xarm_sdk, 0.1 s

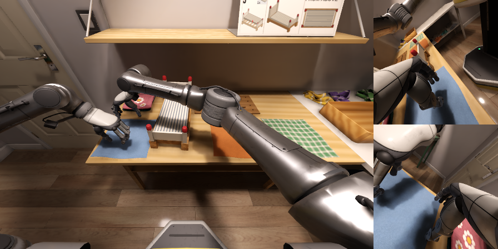R 624 303 851, 5 0 -100, 1 100 0, 89, tips 10 -1 134, 25 103 135, 6 105 135, -12 103 131. L 464 304 851, 0 0 -100, 2 100 0, 44, tips 14 -21 134, 25 -81 135, 6 -82 135, -11 -82 132. Base. Head 0 45. Camera 136 4 1276, 70 0 -71, 0 -100 0
right.set_servo_cartesian([624.5, 302.7, 851.4, -180.0, 2.8, 179.5])
right.set_gripper_position(730)
right.move_thumb(10.1, -1.0, 134.1)
right.move_index(24.8, 103.2, 135.4)
right.move_middle(6.2, 105.4, 135.2)
right.move_ring(-11.7, 102.8, 131.2)
left.set_servo_cartesian([464.5, 304.3, 850.7, -179.9, -0.1, 179.1])
left.set_gripper_position(364)
left.move_thumb(13.7, -20.7, 134.0)
left.move_index(24.9, -80.9, 135.4)
left.move_middle(6.2, -81.6, 135.3)
left.move_ring(-11.0, -81.8, 131.6)
base.move(0.0, 0.0, 0.0)
head.move(0.1, 45.0)

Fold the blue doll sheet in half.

right.set_servo_cartesian([624.3, 303.2, 843.8, -180.0, 2.7, 179.4])
right.set_gripper_position(671)
right.move_thumb(11.1, 1.8, 134.1)
right.move_index(24.8, 98.4, 135.4)
right.move_middle(6.2, 100.3, 135.2)
right.move_ring(-11.6, 98.1, 131.2)
left.set_servo_cartesian([464.5, 304.2, 843.7, -179.9, 0.0, 179.1])
left.set_gripper_position(365)
left.move_thumb(13.5, -20.5, 134.0)
left.move_index(25.0, -80.2, 135.4)
left.move_middle(6.2, -81.9, 135.3)
left.move_ring(-11.0, -82.4, 131.5)
base.move(0.0, -0.1, 0.0)
